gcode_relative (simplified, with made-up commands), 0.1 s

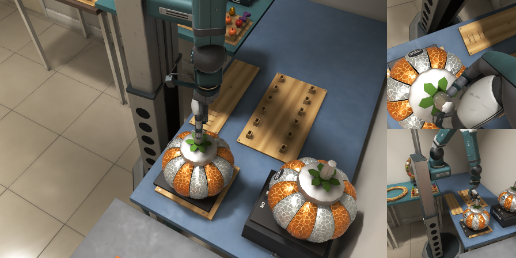R 223 -350 250, 18 -58 -80, -23 76 -60, 17, tips 15 24 124, 15 70 125, 7 43 74. Base. Camera 419 -863 978, -23 56 -79, 92 38 0

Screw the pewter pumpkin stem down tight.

G91 G1 X0.0 Y0.0 Z0.0 A0.0 B0.0 C0.0 S16.3
M100 (thumb) 0.0 1.7 0.1
